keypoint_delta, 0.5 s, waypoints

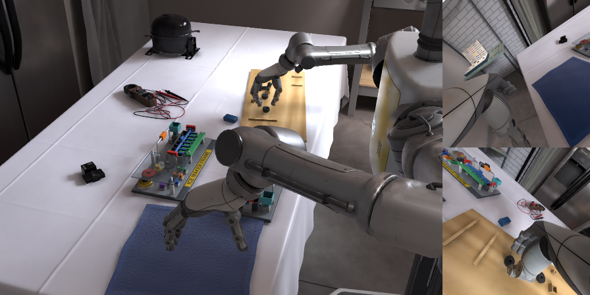R 154 827 1578, 0 100 -1, -99 0 13, 30, tips 15 27 134, 26 74 136, 7 74 136, -11 43 72. L -27 619 660, 0 100 0, 99 0 -15, 104, tips 9 10 133, 25 -112 135, 6 -113 135, -11 -113 131. Base. Camera 875, 0 54 84, 100 1 0

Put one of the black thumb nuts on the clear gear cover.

R502523500502501500493500502t500500500i500500500m500500500r500500500 L500500500500500500500500500 B500500500
